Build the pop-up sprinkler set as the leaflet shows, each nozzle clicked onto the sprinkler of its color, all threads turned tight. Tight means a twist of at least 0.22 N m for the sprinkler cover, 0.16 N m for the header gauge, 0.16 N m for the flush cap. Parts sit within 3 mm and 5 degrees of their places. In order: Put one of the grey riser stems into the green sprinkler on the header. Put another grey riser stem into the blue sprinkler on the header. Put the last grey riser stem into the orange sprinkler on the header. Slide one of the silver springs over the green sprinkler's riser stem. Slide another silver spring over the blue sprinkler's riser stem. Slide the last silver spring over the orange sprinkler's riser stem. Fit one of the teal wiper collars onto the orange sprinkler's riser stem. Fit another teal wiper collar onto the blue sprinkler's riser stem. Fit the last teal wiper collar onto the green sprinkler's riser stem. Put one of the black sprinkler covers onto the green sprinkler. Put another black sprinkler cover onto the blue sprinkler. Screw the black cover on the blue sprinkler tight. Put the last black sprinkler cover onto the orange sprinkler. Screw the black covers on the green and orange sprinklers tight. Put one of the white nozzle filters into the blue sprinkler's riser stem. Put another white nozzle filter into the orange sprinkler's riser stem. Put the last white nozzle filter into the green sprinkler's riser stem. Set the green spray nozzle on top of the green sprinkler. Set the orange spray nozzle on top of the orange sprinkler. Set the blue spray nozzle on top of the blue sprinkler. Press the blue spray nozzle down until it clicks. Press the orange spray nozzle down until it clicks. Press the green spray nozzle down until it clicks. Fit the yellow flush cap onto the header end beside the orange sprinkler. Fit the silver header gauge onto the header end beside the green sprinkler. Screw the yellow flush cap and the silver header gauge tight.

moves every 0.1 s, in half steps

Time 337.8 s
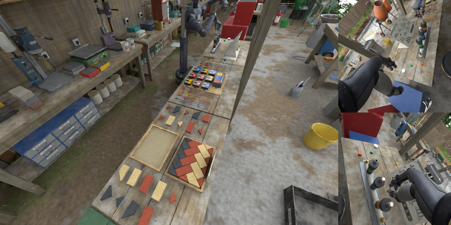C547 R666673829500600500595500530006t514535625i525556626m506556625r490542556l478542551e606661759 L712638953500600499467501594060t515490624i524416625m506416625r490460566l478461559e647632999

R551498587
R552502585
R549504581
R542510572
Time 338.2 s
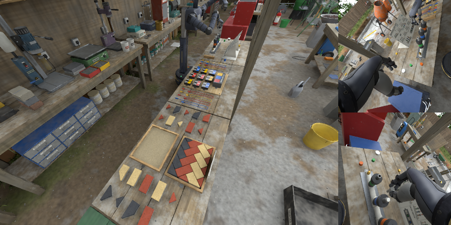C547 R677674848500600500595500530006t514535625i525556626m506556625r490542556l478542551e625661774 L712638953500600499467501594060t515490624i524416625m506416625r490460566l478461559e647632999

R535514559
R525520542
R514524526
R506516511t505514496i496489496r499501500
